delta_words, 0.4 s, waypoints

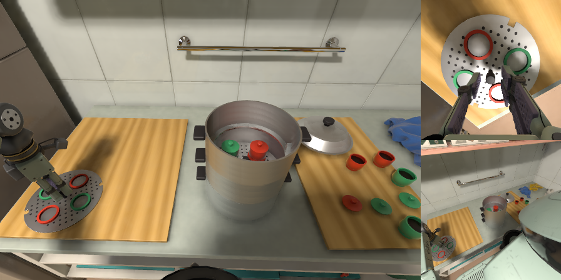R -437 495 319, 0 100 0, 77 0 -64, 36. Base. Camera 559, 0 69 72, 100 0 0

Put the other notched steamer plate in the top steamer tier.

R down 12 away 1 tipaway 0 close 36
